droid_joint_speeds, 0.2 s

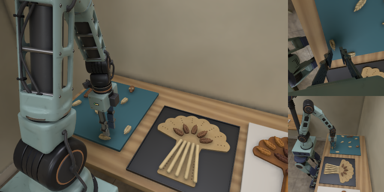R joints 4 13 21 138 -10 29 -69, 332 85 74, 1 0 -100, 100 7 1, 30. Torso joints 385. Base. Camera -148 -301 674, 72 35 -60, 43 -90 -1

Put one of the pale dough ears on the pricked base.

[-0.14, -0.02, 0.07, 0.04, -0.02, 0.00, 0.13, 0.78, 0.000, 0.000, 0.000, 0.00]
